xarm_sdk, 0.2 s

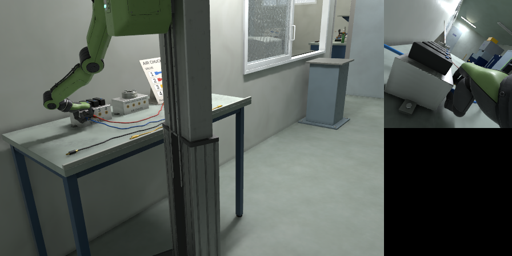R 170 -582 892, -31 -18 -93, -91 -24 35, 0, tips 14 36 104, 19 58 108, 6 45 63, -10 43 56. Base. Camera 339 1006 1343, -40 -86 -32, -90 43 -4
arm.set_servo_cartesian([169.9, -581.8, 891.9, 159.4, -4.9, -73.4])
arm.set_gripper_position(4)
arm.move_thumb(13.6, 36.0, 104.3)
arm.move_index(18.5, 57.9, 108.0)
arm.move_middle(6.3, 45.1, 62.6)
arm.move_ring(-10.0, 43.5, 55.5)
base.move(0.0, 0.0, 0.0)

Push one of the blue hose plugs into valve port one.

arm.set_servo_cartesian([170.2, -582.8, 890.8, 159.6, -4.7, -73.4])
arm.set_gripper_position(0)
arm.move_thumb(13.4, 34.9, 104.4)
arm.move_index(18.2, 59.0, 108.1)
arm.move_middle(6.3, 44.3, 63.3)
arm.move_ring(-9.9, 43.5, 55.4)
base.move(-0.3, 0.0, 0.0)
